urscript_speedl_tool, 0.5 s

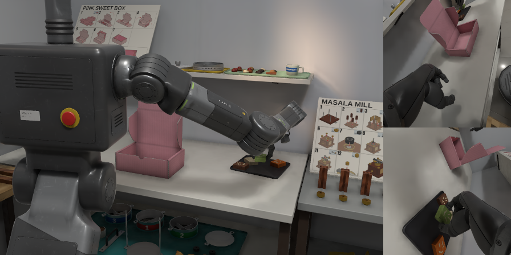R 267 473 1356, 12 91 39, -96 1 26, 22, tips 15 20 124, 15 71 125, 7 44 67, -10 42 60, -21 40 54. L -469 391 1384, 0 100 0, -89 0 -46, 22, tips 15 -21 124, 15 -73 125, 6 -43 74, -10 -40 66, -21 -39 60. Base. Camera 536, 0 26 97, 100 -2 0

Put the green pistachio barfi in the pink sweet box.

speedl(in_tool([0.051, 0.192, -0.074, 0.02, 0.13, 0.08]), a=5) # right
rq_move(236) # right
set_thumb([0.000, 0.000, 0.000]) # right
set_index([0.000, 0.000, 0.000]) # right
set_middle([0.000, 0.000, 0.000]) # right
set_ring([0.001, 0.000, 0.003]) # right
set_little([-0.001, 0.000, 0.002]) # right
speedl(in_tool([0.000, 0.000, 0.000, 0.00, 0.00, 0.00]), a=5) # left
rq_move(197) # left
set_thumb([0.000, 0.000, 0.000]) # left
set_index([0.000, 0.000, 0.000]) # left
set_middle([0.000, 0.000, 0.000]) # left
set_ring([0.000, 0.000, 0.000]) # left
set_little([0.000, 0.000, 0.000]) # left
set_base([0.000, 0.000, 0.000])
